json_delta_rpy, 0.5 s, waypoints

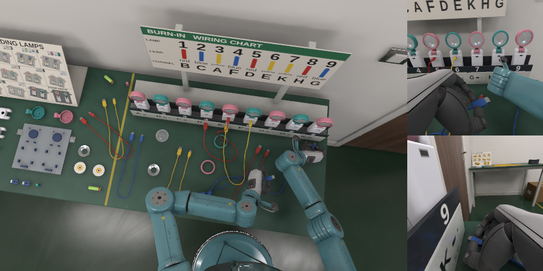R 652 -213 -4, 67 -18 -72, -26 -97 0, 3, tips 18 34 105, 18 59 106, 6 44 70. L 462 -6 129, 21 -58 -79, -94 -34 0, 5, tips 18 -32 106, 18 -60 107, 7 -45 66. Base. Camera 289 222 1357, 24 3 -97, 14 -99 1

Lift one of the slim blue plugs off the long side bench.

{"right": {"position": {"x": 0.1, "y": 1.2, "z": 30.9}, "rotation": {"roll": 0.2, "pitch": 0.1, "yaw": 0.1}, "grip": 0.00, "thumb": {"thumb_x": -1.0, "thumb_y": 1.7, "thumb_z": 0.0}, "index": {"index_x": -0.1, "index_y": -1.2, "index_z": 0.2}, "middle": {"middle_x": 0.0, "middle_y": 0.0, "middle_z": -3.7}}, "left": {"position": {"x": 0.7, "y": -0.1, "z": 0.0}, "grip": 0.02, "thumb": {"thumb_x": -0.1, "thumb_y": -0.9, "thumb_z": -0.7}, "index": {"index_x": 0.0, "index_y": 3.3, "index_z": -1.9}, "middle": {"middle_x": 0.0, "middle_y": 0.0, "middle_z": 0.2}}, "base": {"forward": 0.0, "left": -0.1, "turn_left": 0.0}}
